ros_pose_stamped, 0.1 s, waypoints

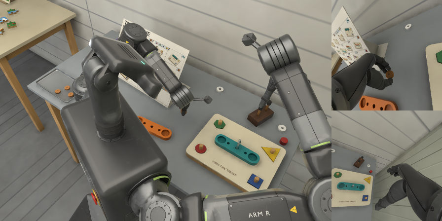R 456 -112 458, 0 0 -100, 100 0 0, 96, tips 15 -12 123, 21 106 124, 4 106 125, -13 107 122, -28 104 102. L 395 234 89, 0 0 -100, -58 -81 0, 21, tips 15 -29 125, 24 -66 125, 6 -64 125, -10 -41 61, -21 -40 55. Base. Camera -97 -394 1010, 35 55 -76, 85 -53 1
right_pose: {position: {x: 0.4563, y: -0.1125, z: 0.4582}, orientation: {x: -0.708, y: -0.707, z: -0.001, w: 0.001}}
right_gripper: {position: 0.0960}
right_thumb: {thumb_x: 0.0149, thumb_y: -0.0120, thumb_z: 0.1231}
right_index: {index_x: 0.0211, index_y: 0.1056, index_z: 0.1242}
right_middle: {middle_x: 0.0039, middle_y: 0.1063, middle_z: 0.1253}
right_ring: {ring_x: -0.0125, ring_y: 0.1067, ring_z: 0.1216}
right_little: {little_x: -0.0281, little_y: 0.1044, little_z: 0.1022}
left_pose: {position: {x: 0.3948, y: 0.2342, z: 0.0887}, orientation: {x: -0.952, y: 0.305, z: 0.000, w: 0.001}}
left_gripper: {position: 0.0213}
left_thumb: {thumb_x: 0.0147, thumb_y: -0.0288, thumb_z: 0.1248}
left_index: {index_x: 0.0236, index_y: -0.0659, index_z: 0.1252}
left_middle: {middle_x: 0.0063, middle_y: -0.0644, middle_z: 0.1249}
left_ring: {ring_x: -0.0099, ring_y: -0.0409, ring_z: 0.0608}
left_little: {little_x: -0.0214, little_y: -0.0403, little_z: 0.0550}
base: {forward: 0.0000, left: 0.0000, turn_left: 0.000}

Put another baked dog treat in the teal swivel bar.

right_pose: {position: {x: 0.4560, y: -0.1126, z: 0.4584}, orientation: {x: -0.707, y: -0.707, z: 0.001, w: 0.000}}
left_pose: {position: {x: 0.4141, y: 0.1785, z: 0.0961}, orientation: {x: -0.924, y: 0.383, z: 0.001, w: 0.001}}
left_gripper: {position: 0.0068}
left_thumb: {thumb_x: 0.0151, thumb_y: -0.0344, thumb_z: 0.1235}
left_index: {index_x: 0.0231, index_y: -0.0627, index_z: 0.1246}
left_middle: {middle_x: 0.0063, middle_y: -0.0624, middle_z: 0.1244}
left_ring: {ring_x: -0.0100, ring_y: -0.0408, ring_z: 0.0608}
left_little: {little_x: -0.0210, little_y: -0.0403, little_z: 0.0549}
base: {forward: 0.0005, left: -0.0006, turn_left: -0.001}
